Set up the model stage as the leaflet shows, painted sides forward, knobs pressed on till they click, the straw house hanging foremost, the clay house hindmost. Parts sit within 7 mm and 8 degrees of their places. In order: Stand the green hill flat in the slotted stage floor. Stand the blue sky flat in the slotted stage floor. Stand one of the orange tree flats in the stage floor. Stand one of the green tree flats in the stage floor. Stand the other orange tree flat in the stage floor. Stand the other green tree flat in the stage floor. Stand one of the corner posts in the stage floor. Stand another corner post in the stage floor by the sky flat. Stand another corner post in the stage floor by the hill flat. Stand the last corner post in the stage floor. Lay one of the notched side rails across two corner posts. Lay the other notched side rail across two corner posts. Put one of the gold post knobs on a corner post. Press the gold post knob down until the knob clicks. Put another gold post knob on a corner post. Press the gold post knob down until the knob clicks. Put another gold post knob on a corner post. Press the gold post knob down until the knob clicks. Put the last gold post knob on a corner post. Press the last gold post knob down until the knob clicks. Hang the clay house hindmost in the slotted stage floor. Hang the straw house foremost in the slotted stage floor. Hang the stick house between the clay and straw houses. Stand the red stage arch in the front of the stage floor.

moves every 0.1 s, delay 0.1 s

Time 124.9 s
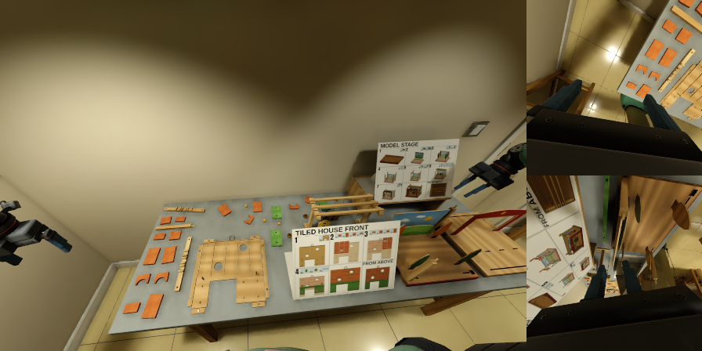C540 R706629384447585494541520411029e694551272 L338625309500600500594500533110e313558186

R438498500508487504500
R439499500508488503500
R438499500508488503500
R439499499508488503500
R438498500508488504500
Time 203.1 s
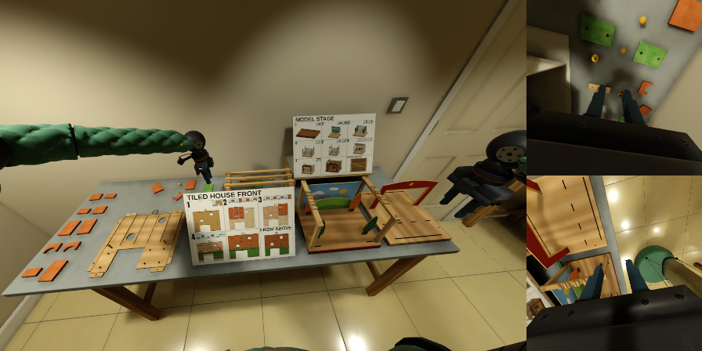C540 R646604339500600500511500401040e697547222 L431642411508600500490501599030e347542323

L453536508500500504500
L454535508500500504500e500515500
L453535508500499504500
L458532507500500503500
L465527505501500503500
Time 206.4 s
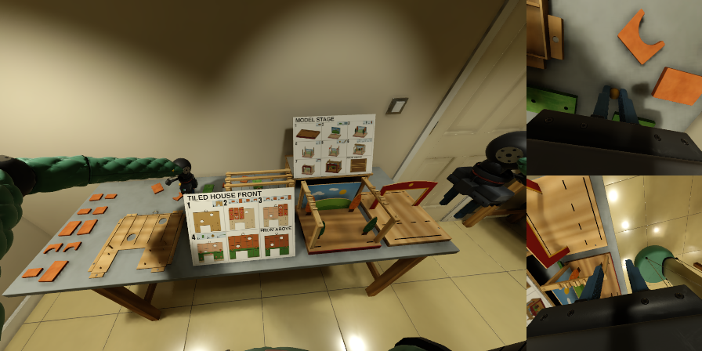C540 R647605339500600500511500401040e697547222 L401680417500600500489500599017e346561321

L514465492
L526463485
L535460481
L538460479
Re501500508 L539460479e506480506
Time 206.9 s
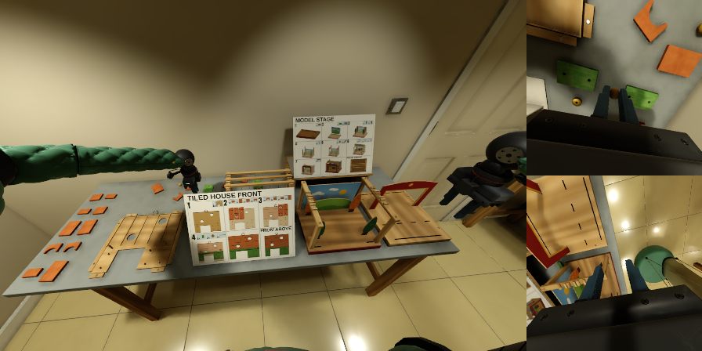C540 R647605339500600500511500401040e697547222 L413662411500600500489500599017e344552320

L539460480e508481508
Re501501508 L538461480e509481508
L538461480e511481509
L538462479
L539457480
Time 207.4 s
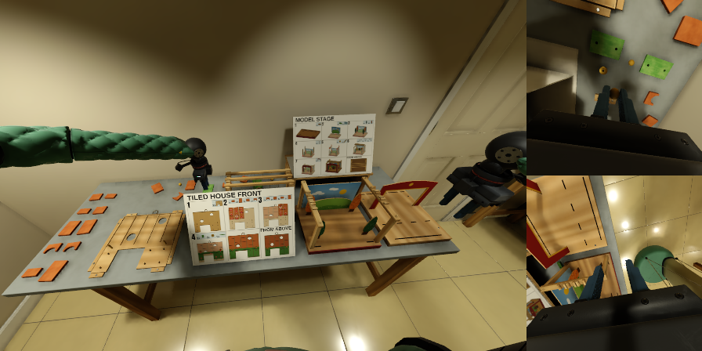C540 R647604339500600500511500401040e697546223 L433642401500600500489500599017e346540321

L538460479
L538461479
L538460479e518480513
L538460480e519478513
L538461479
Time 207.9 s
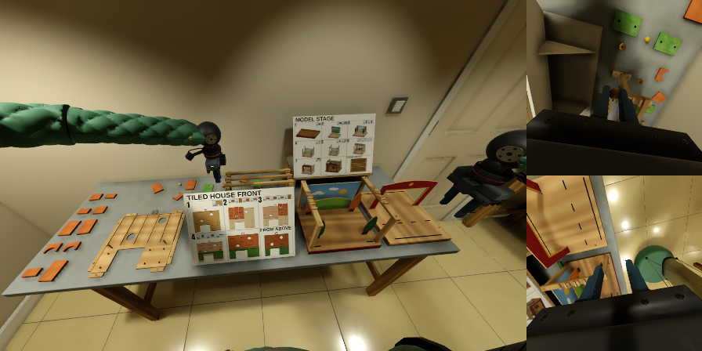C540 R646604339500600500511500401040e696547223 L453622392500600500489500599017e351530325

L539461479
L541463478
L543469476
L546479475e533486520
L549488474e538489523
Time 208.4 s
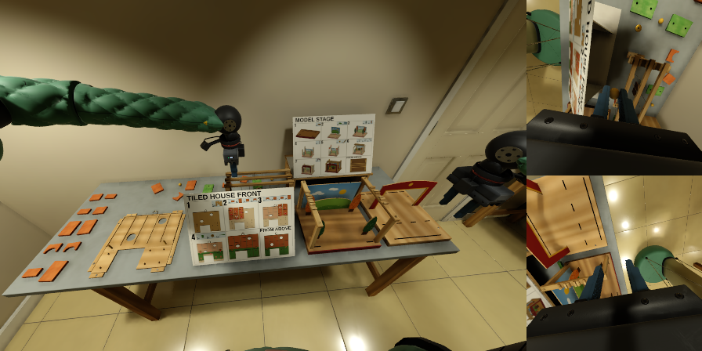C540 R646605340500600500511500401040e696547223 L475605381500600500489500599017e360520331

L551498474e541495525
L550507473e544503526
L549511473e545505525
L549512473e546505524
L550512473
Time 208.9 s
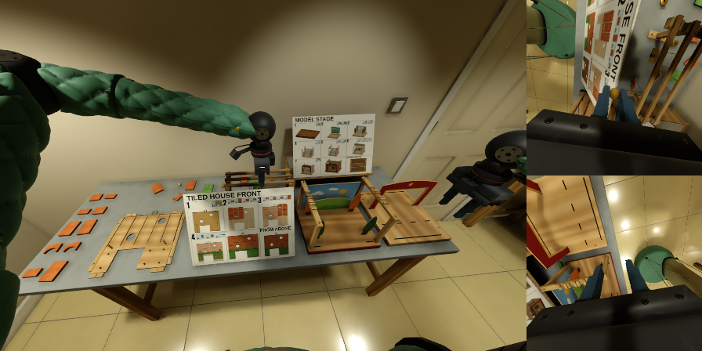C540 R646605340500600500511500401040e696547223 L501606368500600500489500599017e379517342

L550513473
L550513473
L549513474
L549512474e556508516
L550513473
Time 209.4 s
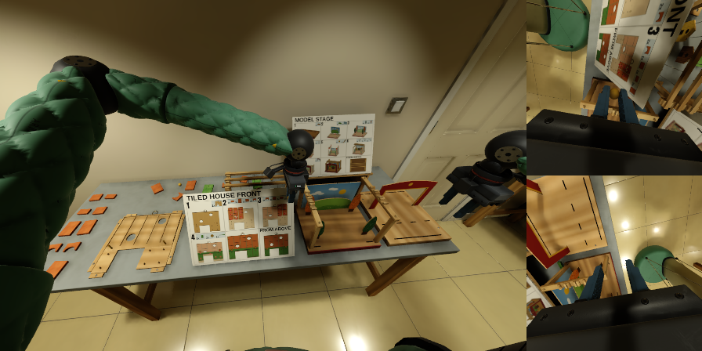C540 R646605339500600500511500401040e696547223 L527614356500600500489500599017e404520353

L549512473
L547514474
L534517481
L521520488
L508514495
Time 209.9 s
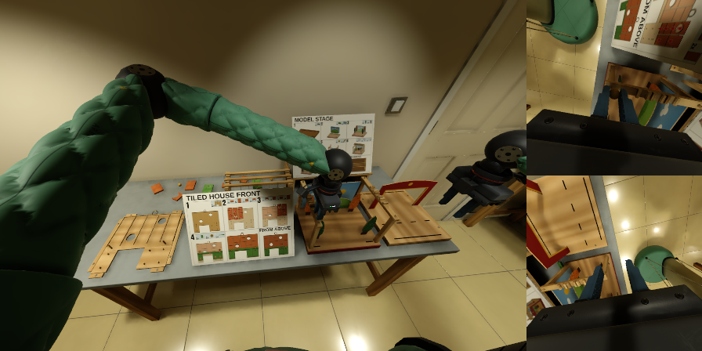C540 R645605339500600500511500401040e695547223 L549622345500600500489500599017e429524359

hold
hold
hold
hold
hold
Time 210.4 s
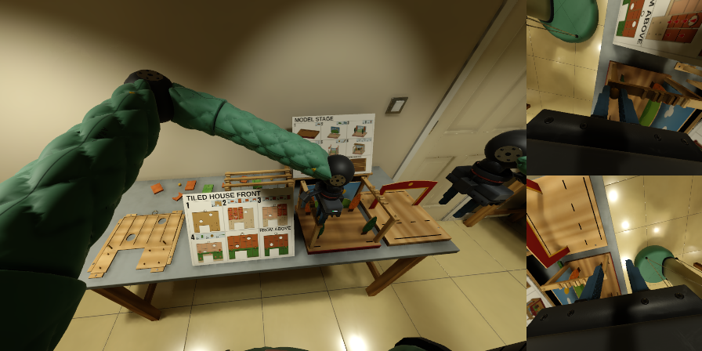C540 R645604339500600500511500401040e695547223 L551625344500600500489500599017e432527359

L500501498
L500503498
L500503498
L499502499
L499503499
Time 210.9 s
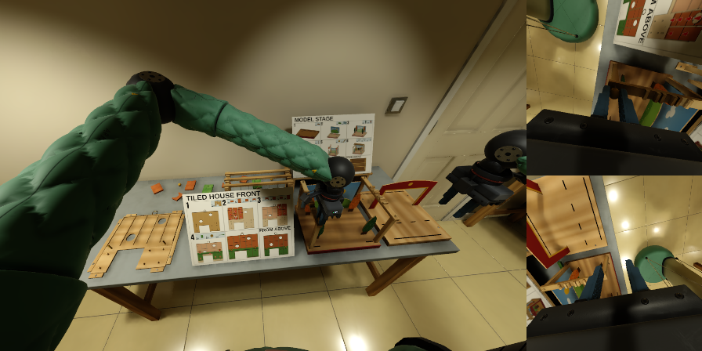C540 R645604339500600500511500401040e695547223 L551626344500600500489500599017e433528359

L499503499
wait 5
L499499498
hold
L499498498
hold
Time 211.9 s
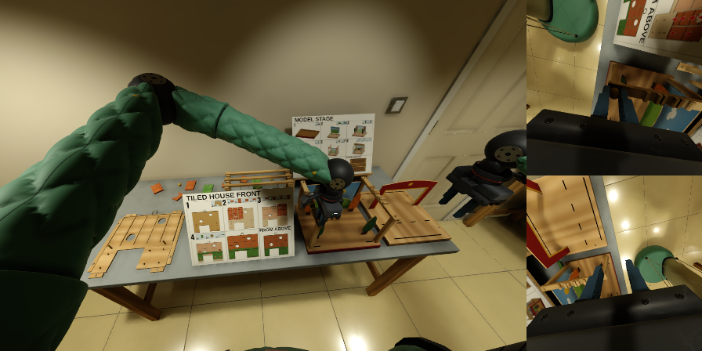C540 R645604339500600500511500401040e695547223 L551628344500600500489500599017e433529360

hold
hold
L499501499
L499504499
hold
L499500499500500500514
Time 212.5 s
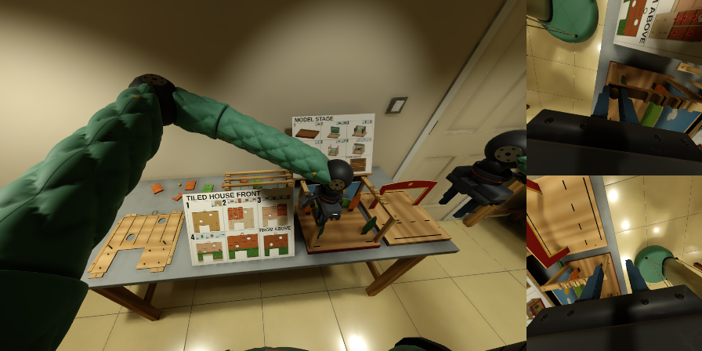C540 R645604339500600500511500401040e695547223 L551629344500600500489500599017e433529360

hold
hold
hold
L499498498
L499492498
L499485499
